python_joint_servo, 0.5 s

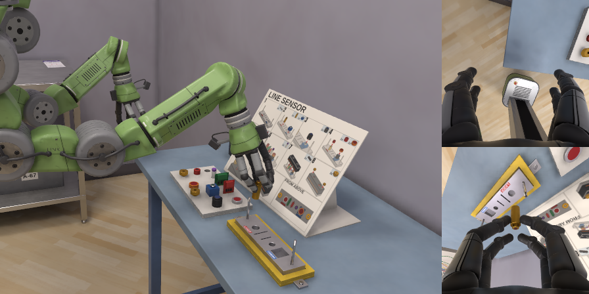R joints -7 5 66 49 119 125 82, 634 -202 146, 35 -25 -90, 57 82 0, 13, tips 18 -14 147, 18 15 147, -18 11 145, -18 -12 146. L joints 31 -38 85 75 125 155 -164, 406 337 106, 19 -10 -98, 28 -95 15, 126, tips 18 74 147, 18 -74 147, -18 -74 147, -18 74 147. Torso joints 732. Base. Camera 231 -1022 598, 31 87 -38, 95 -31 6
right.servo_j([-0.122, 0.090, 1.153, 0.860, 2.078, 2.185, 1.429])
right.gripper.move(0.013)
right.move_thumb(0.018, -0.014, 0.147)
right.move_index(0.018, 0.015, 0.147)
right.move_middle(-0.018, 0.011, 0.145)
right.move_ring(-0.018, -0.012, 0.146)
left.servo_j([0.538, -0.662, 1.492, 1.312, 2.190, 2.710, -2.864])
left.gripper.move(0.126)
left.move_thumb(0.018, 0.074, 0.147)
left.move_index(0.018, -0.074, 0.147)
left.move_middle(-0.018, -0.074, 0.147)
left.move_ring(-0.018, 0.074, 0.147)
torso.move(0.732)
base.move(0.000, 0.000, 0.000)

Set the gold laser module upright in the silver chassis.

right.servo_j([-0.124, 0.078, 0.962, 0.935, 2.080, 2.016, 1.758])
right.gripper.move(0.000)
right.move_thumb(0.018, -0.009, 0.145)
right.move_index(0.018, 0.009, 0.145)
right.move_middle(-0.018, 0.010, 0.145)
right.move_ring(-0.018, -0.010, 0.145)
left.servo_j([0.538, -0.663, 1.492, 1.313, 2.190, 2.710, -2.865])
